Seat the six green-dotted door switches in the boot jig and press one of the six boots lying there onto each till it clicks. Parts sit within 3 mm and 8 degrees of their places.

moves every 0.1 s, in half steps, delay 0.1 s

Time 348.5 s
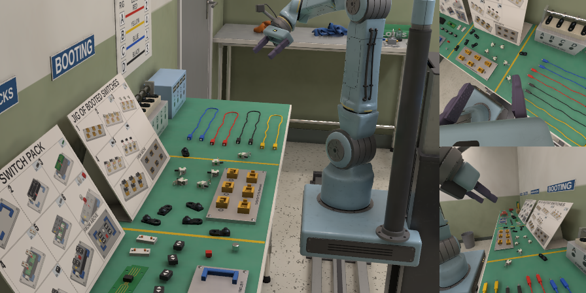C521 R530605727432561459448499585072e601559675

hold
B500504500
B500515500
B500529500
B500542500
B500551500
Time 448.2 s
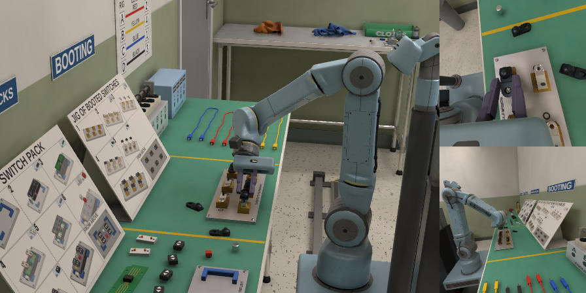C521 R518671611490568427401500514021e592595628

R500512500
R500510500
R500512500
R500512500502500501500
R500510500
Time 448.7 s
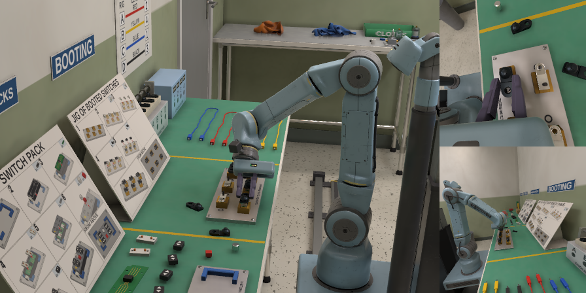C521 R518673611490568427401500514021e590595628

R500510500
hold
hold
hold
R500510500
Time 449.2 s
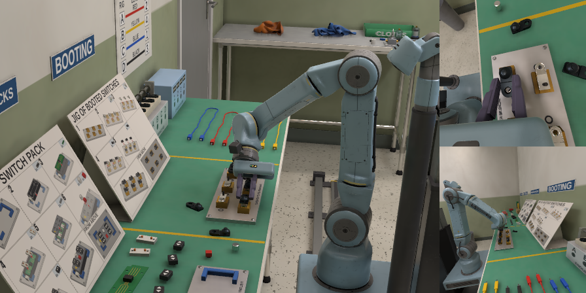C521 R518674611490567427401500514021e590595629

R500514500
hold
R500514500
hold
hold
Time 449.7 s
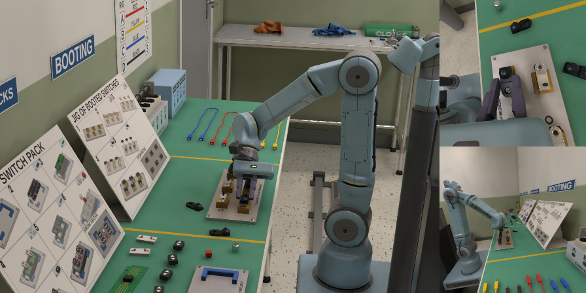C521 R518674611490568427401500514021e590595629

R499500502500500500500
hold
hold
hold
hold
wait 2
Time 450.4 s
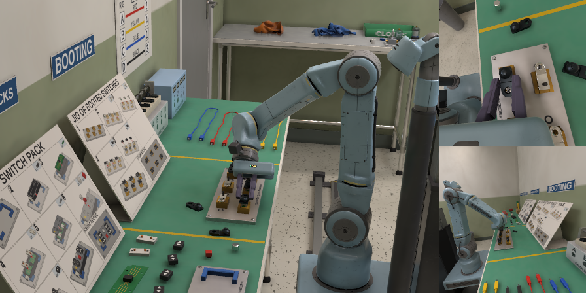C521 R518674611490568427401500514021e590595629

hold
R500500500500500500513
hold
hold
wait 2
R494496501
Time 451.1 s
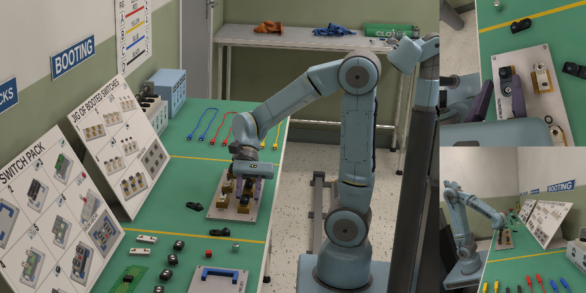C521 R518674611490568427401500514034e590595629

R489488498502498501500
R486472488
R482458470502496501529
R468468444501492498500
R455486421501490498500
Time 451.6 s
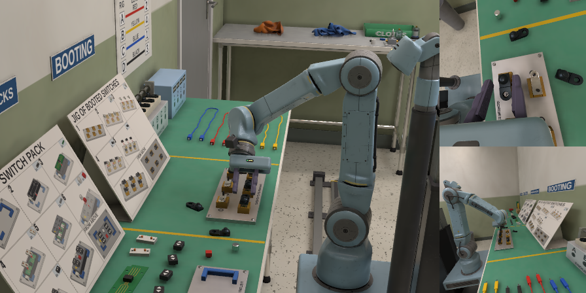C521 R515668608491568428401500512034e591595628

R447502411500490500500
R449512412499488502500
R451524420498490499500
R460532431498492499500
R475540456
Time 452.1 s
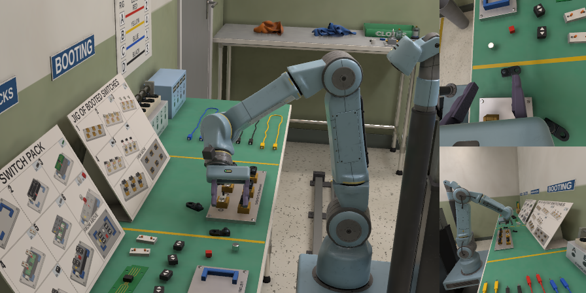C521 R502669586499569427400501502063e576596628

R486542478499498502500
R496526492
R498510499
hold
hold
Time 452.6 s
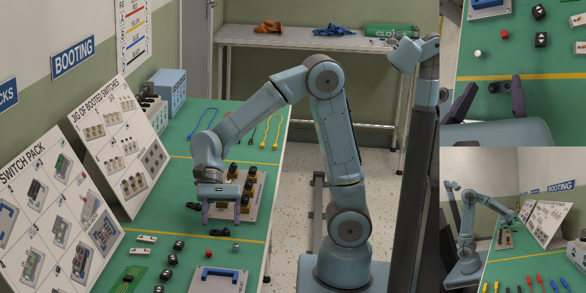C521 R498677579501568427400500500063e567598628

R502510504
R504520505
R504524505500502500500
R502520504
R501514503
